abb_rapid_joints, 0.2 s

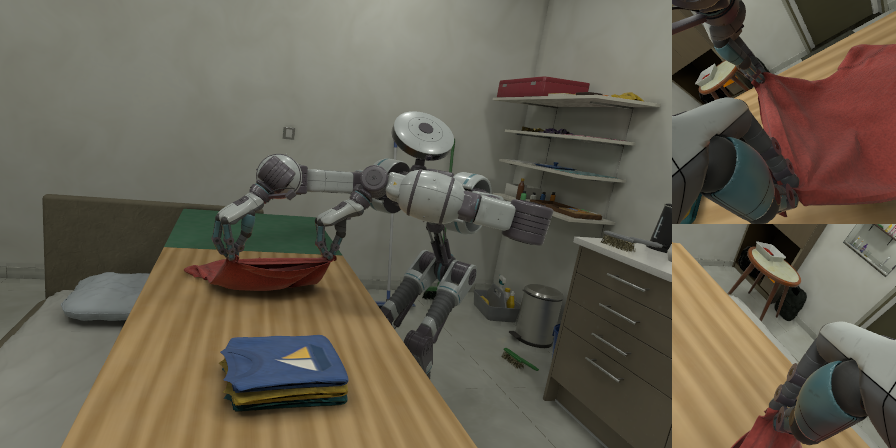R joints 128 15 -80 61 52 -79 60, 1030 -27 157, 5 -1 -100, 97 -24 5, 0, tips 19 49 153, 30 62 155, 5 64 155. L joints 133 47 -86 110 72 -69 44, 773 97 156, 0 0 -100, -92 39 0, 0, tips 22 -46 154, 31 -63 155, 7 -59 154. Torso joints 275. Base. Camera 1770 972 551, -74 -64 -22, -67 74 11
T_ROB_R: MoveAbsJ [128.1,15.0,-80.4,60.6,52.2,-78.7,59.8], vmax, fine, tool0;
T_ROB_R: g_MoveTo 0.0;
T_ROB_R: Set_thumb [18.6,48.9,153.5];
T_ROB_R: Set_index [30.4,62.0,154.8];
T_ROB_R: Set_middle [4.8,64.2,154.7];
T_ROB_L: MoveAbsJ [132.8,47.2,-86.3,110.4,72.2,-68.6,44.1], vmax, fine, tool0;
T_ROB_L: g_MoveTo 0.0;
T_ROB_L: Set_thumb [21.8,-46.2,153.6];
T_ROB_L: Set_index [30.9,-62.6,154.8];
T_ROB_L: Set_middle [6.6,-58.6,153.7];
Set_torso [275.4];
Set_base [0.0,0.0,0.0];

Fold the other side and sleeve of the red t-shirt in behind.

T_ROB_R: MoveAbsJ [126.3,11.9,-80.8,57.0,50.2,-76.5,60.5], vmax, fine, tool0;
T_ROB_R: Set_thumb [25.8,85.7,136.2];
T_ROB_R: Set_index [28.1,37.3,142.7];
T_ROB_R: Set_middle [6.7,51.5,148.2];
T_ROB_L: MoveAbsJ [130.2,49.2,-86.6,109.5,71.0,-66.0,41.1], vmax, fine, tool0;
T_ROB_L: Set_thumb [26.2,-82.6,137.1];
T_ROB_L: Set_index [28.0,-39.1,143.0];
T_ROB_L: Set_middle [6.9,-48.5,148.1];
Set_base [0.0,-0.1,0.0];
